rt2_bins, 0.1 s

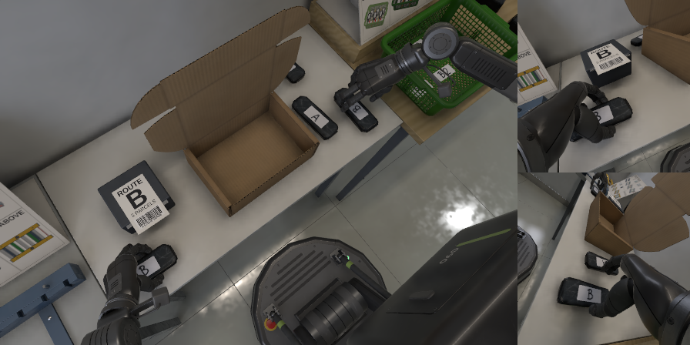R 405 -299 60, 12 7 -99, 31 94 11, 75, tips 15 2 124, 24 92 125, 7 92 125, -9 40 66, -21 39 60. L 389 337 16, 2 -38 -93, -100 5 -4, 48, tips 15 -15 124, 24 -78 125, 7 -78 124, -10 -40 63, -21 -39 57. Base. Camera 212 226 812, 24 -25 -94, -61 -79 5

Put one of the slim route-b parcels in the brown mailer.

0 128 128 128 128 128 128 56 128 128 128 128 128 128 128 128 128 128 128 128 128 128 128 126 125 133 128 128 128 166 127 132 130 128 125 129 128 126 129 128 128 128 128 128 128 128 128 128
